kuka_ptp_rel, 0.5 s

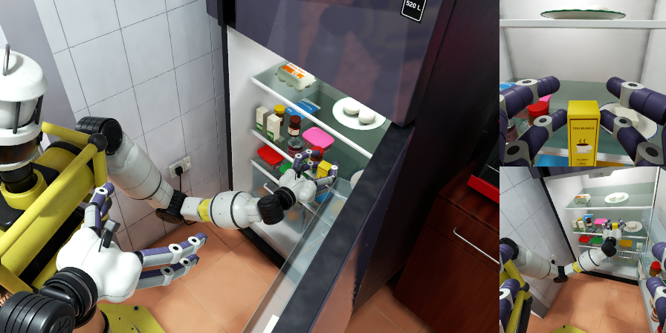R joints 78 26 -21 116 -70 85 -73, 477 -43 1330, -3 91 -41, 97 -7 -22, 202, tips 29 -117 235, 29 116 235, -29 116 235, -29 -116 235. L joints 12 16 2 106 -61 -76 151, 713 800 811, 36 93 -6, 93 -36 0, 68, tips 29 47 235, 29 -47 234, -29 -34 239, -29 36 240. Torso joints 500. Camera 896 -524 2120, -25 66 -71, 93 36 0

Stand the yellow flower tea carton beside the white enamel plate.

R: PTP_REL {A1 0.06, A2 -0.03, A3 -0.02, A4 -0.05, A5 0.00, A6 0.01, A7 0.01}
L: PTP_REL {A1 -0.11, A2 0.18, A3 0.21, A4 -0.67, A5 -0.07, A6 0.28, A7 0.97}
L: GRIP(68.1)
